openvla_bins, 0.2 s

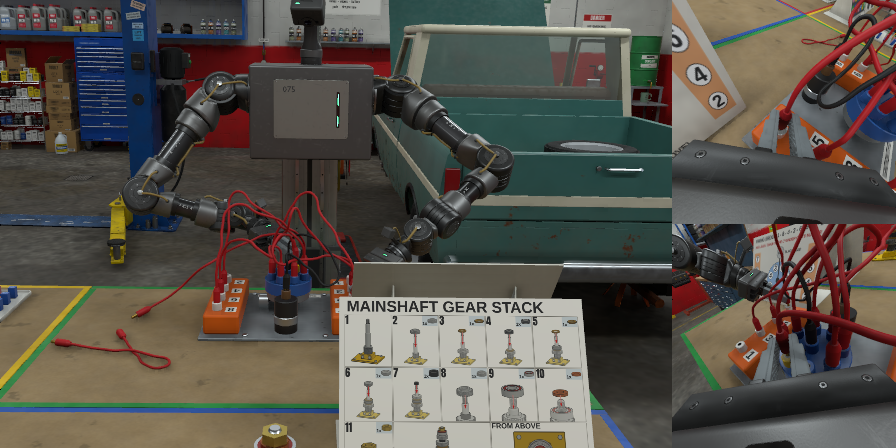R -114 75 1814, 69 45 -57, -69 17 -70, 15. L 52 158 1660, -74 61 -30, -53 -23 82, 15. Base. Camera 697, 2 -96 -26

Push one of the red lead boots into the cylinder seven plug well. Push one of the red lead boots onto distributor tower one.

128 129 128 128 128 128 0 128 129 128 128 128 128 0 128 128 128
